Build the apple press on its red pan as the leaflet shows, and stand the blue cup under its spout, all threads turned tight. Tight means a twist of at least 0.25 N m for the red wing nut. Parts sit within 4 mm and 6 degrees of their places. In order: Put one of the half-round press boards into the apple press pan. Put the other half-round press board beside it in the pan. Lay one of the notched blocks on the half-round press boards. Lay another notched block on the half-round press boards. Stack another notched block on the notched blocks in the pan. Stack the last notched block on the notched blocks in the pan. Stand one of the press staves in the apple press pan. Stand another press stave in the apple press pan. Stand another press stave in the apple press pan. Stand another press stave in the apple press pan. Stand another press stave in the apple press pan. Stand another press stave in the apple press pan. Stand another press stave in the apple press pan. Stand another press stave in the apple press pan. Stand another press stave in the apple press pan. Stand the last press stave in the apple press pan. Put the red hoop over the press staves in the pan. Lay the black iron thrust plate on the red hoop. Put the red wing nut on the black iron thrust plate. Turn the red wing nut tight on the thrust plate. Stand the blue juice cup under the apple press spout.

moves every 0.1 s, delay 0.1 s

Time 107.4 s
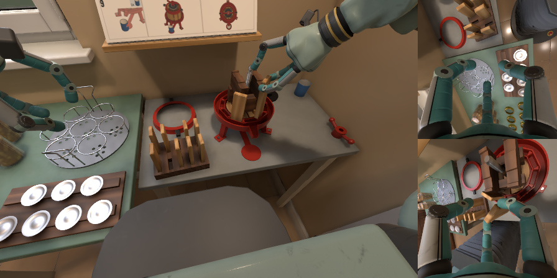C551 R540564356453580537563560451049t500463647i527514648m474514648e626536299 L433549306520595526544515411048t500532646i528484647m472484647e366522259 E489551

R517521522504508505500
R508510509503504503500
hold
R499499499
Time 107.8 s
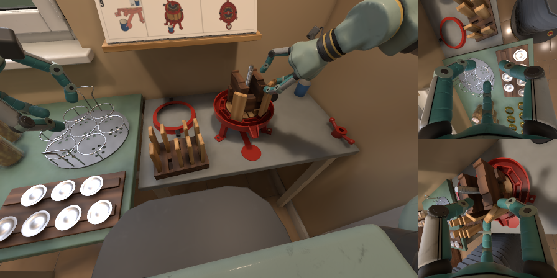C551 R545571364453577544555564447049t500463647i527514648m474514648e628540296 L433549306519595526544515411048t500532646i528484647m472484647e365522259 E489551

hold
hold
hold
hold
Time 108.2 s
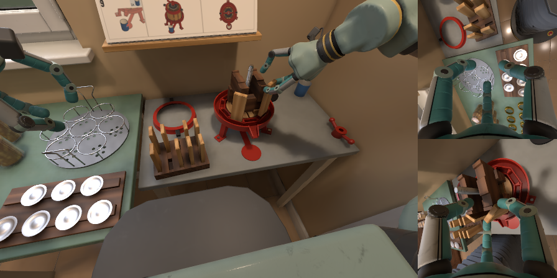C551 R545571364453577544555564447049t500463647i527514648m474514648e628540296 L433549306519595526544515411048t500532646i528484647m472484647e366522259 E489551

R498498499
hold
hold
hold
hold
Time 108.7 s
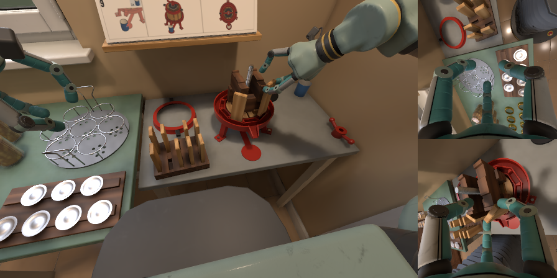C551 R545571364453577544556564447049t500463647i527514648m474514648e628540297 L433549306519595526544515411048t500532646i528484647m472484647e366522259 E489551

R501502497501500500500
R502505496
R502508496
R501509498
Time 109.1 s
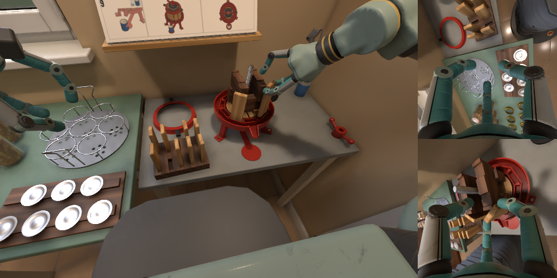C551 R545572363453576545556565448049t500463647i527514648m474514648e628541296 L433549306519595526544515411048t500532646i528484647m472484647e366522259 E489551

R501510499
R500511499e501501499
R500511499
R500510498
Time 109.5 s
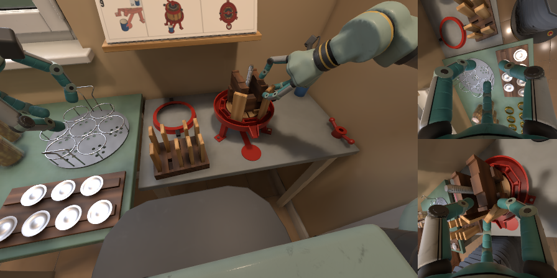C551 R546576363453576545555565448049t500463647i527514648m474514648e629541295 L433549306519595526544515411048t500532646i528484647m472484647e366522259 E489551

hold
R500503499
hold
hold
hold
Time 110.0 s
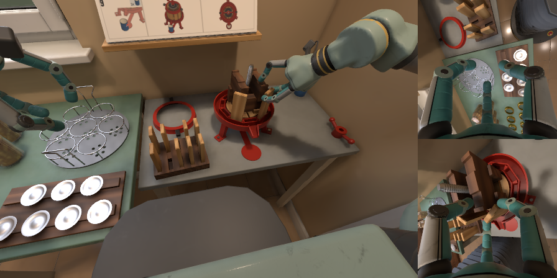C551 R546578363453576545555565448048t500463647i527513648m474514648e629542295 L433549306520595526544515411048t500532646i528484647m472484647e366522259 E489551

Ri506503500m494503500
Ri505503500m495503500
Ri505503500m495503500
Ri504503500m496503500
Ri502502499m498502499
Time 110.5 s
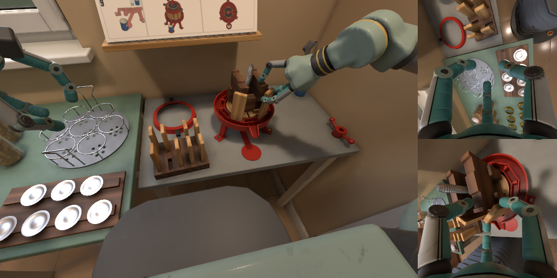C551 R546578363453576545556565448056t500463647i532516648m468517648e629542295 L433549306519595526544515411048t500532646i528484647m472484647e366522259 E489551

Ri500502499m499502499
Rm500501499
hold
hold
R503492496
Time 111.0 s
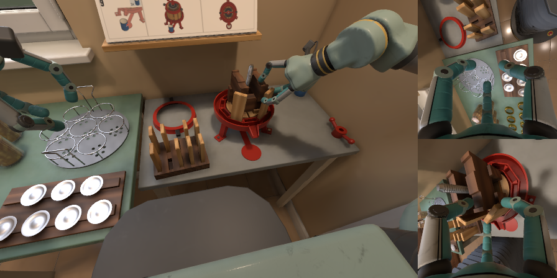C551 R546578363453576545556565448058t500463647i532518647m468518647e629542295 L433549306519595526544515411048t500532646i528484647m472484647e366522259 E489551

R506487493
R508482491
R508483491
R506487494
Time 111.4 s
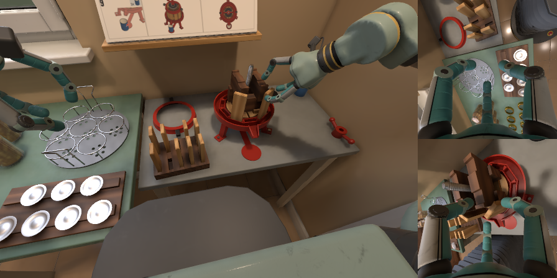C551 R548574361453576545555565448058t500463647i532518647m468518647e630541293 L433549306519595526544515411048t500532646i528484647m472484647e366522259 E489551

hold
hold
hold
R488490492500495493500t500505500i495497500m505498500
R473483485499490486500t500512500i488493500m511494500
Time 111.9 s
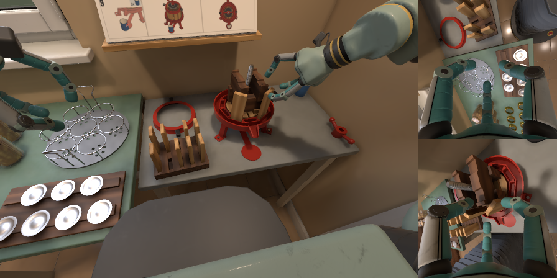C551 R548572361454577544557564448056t500464647i532518647m468518647e630541292 L433549306519595526544515411048t500532646i528484647m472484647e366522259 E489551

R453482479499486478500t500512500m511494500
R439489477499484475500t500503499i496498498m504498498e447453553
R430500477498482474500t500507497i490495496m509494496
R428508478497480475500t500503499i496498499m503498499
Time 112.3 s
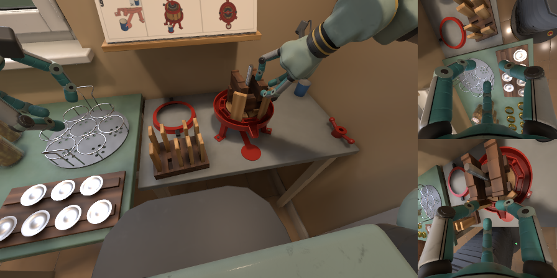C551 R534568354466586537576549458036t500474646i522512646m478513646e615527308 L433549306519595526544515411048t500532646i528484647m472484647e366522259 E489551

R429515481496478477500t500508498i491495497m508495497
R430520484495475478500t500509497i488493495m511494495
R431524488492471480500t500510496i487492493m513492494
R431527492489468482500t500497502i504502502m497502503
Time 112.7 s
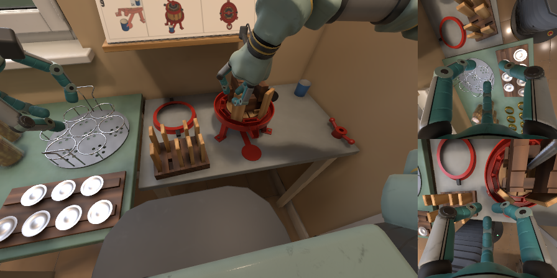C551 R508575348485596525596520482008t500485642i508505641m490506641e587517324 L433549306519595526544515411048t500532646i528484647m472484647e366522259 E489551

R433531494487468486500t500492504i511506506m490506506
R437533495486470490500i512507506
R448533495487475493500
R461529495490481495500
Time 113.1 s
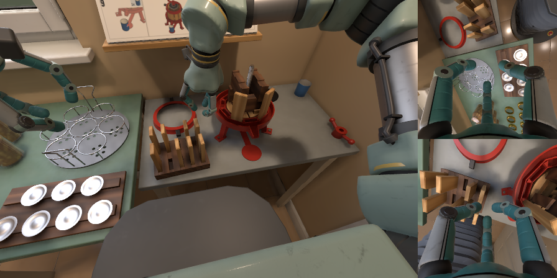C551 R489585346493600507599506512027t500478646i518510646m481511646e560520332 L433549306520595526544515411048t500532646i528484647m472484647e366522259 E489551

R478520495494488497500
hold
hold
hold
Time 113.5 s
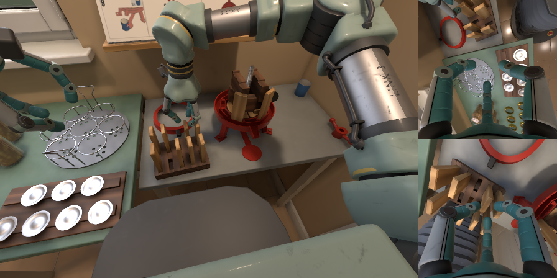C551 R481592344497600499597503525029t500477646i519511646m480511647e552523334 L433549305520595526544515411048t500532646i528484647m472484647e366522259 E489551

hold
hold
hold
hold
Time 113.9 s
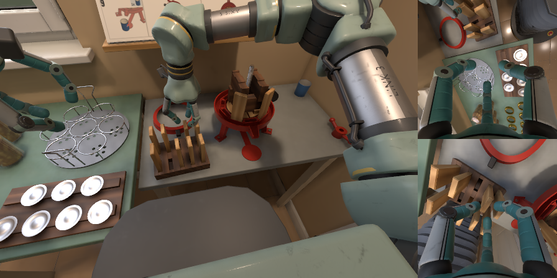C551 R481592344497600499597503525029t500477646i519511646m480511647e552523334 L433549306520595526544515411048t500532646i528484647m472484647e366522259 E489551

R502499500
R503499500
hold
hold
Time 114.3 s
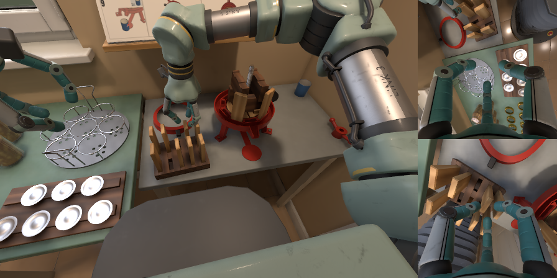C551 R482592344497600499597503525029t500477646i519511646m480511647e553523334 L433549306520595526544515411048t500532646i528484647m472484647e366522259 E489551

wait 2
R501506499500500499500
R500513499
R500518499
R500517499
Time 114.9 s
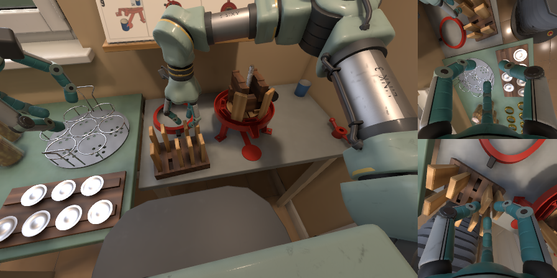C551 R482594344498600499597502525029t500477646i519511646m480511647e552525334 L433549306520595526544515411048t500532646i528484647m472484647e366522259 E489551

R501512498
hold
hold
hold
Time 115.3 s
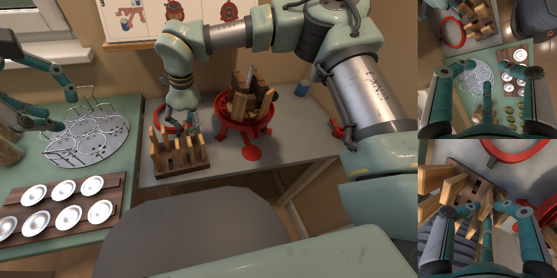C551 R481598344498600499597502525029t500477646i519511646m480511647e552527335 L433549305520595526544515411048t500532646i528484647m472484647e366522258 E489551

Rt500504500i497498500m504498500
Rt500505500i496498500m505497500
Ri496498500
Rt500505500i496498500m505497500
